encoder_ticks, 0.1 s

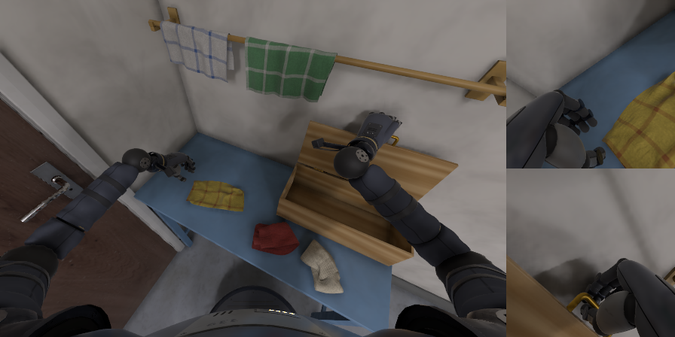R joints 25 40 -34 119 -37 -92 56, 566 -367 334, 46 -63 -63, 60 -31 74, 0, tips 15 41 123, 21 56 124, 4 56 125, -13 60 122, -28 64 110. L joints 27 44 -35 88 59 -51 -6, 576 261 103, 0 -10 -99, -89 45 -5, 30, tips 15 -24 124, 21 -69 125, 4 -69 125, -13 -70 122, -28 -71 109. Torso joints 776. Base. Head 0 52. Camera 126 -1 720, 61 0 -79, 0 -100 0
2328,2506,1658,3402,1624,1004,2687,0,15,41,123,21,56,124,4,56,125,-13,60,122,-28,64,110,2355,2547,1654,3046,2718,1472,1981,30,15,-24,124,21,-69,125,4,-69,125,-13,-70,122,-28,-71,109,776,0,0,2048,2048,2641

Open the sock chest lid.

2329,2505,1658,3406,1628,999,2679,28,15,23,124,21,68,125,4,68,125,-13,68,122,-28,70,110,2356,2546,1654,3045,2717,1471,1981,30,15,-24,124,21,-69,125,4,-69,125,-13,-70,122,-28,-71,109,776,0,0,2048,2048,2640
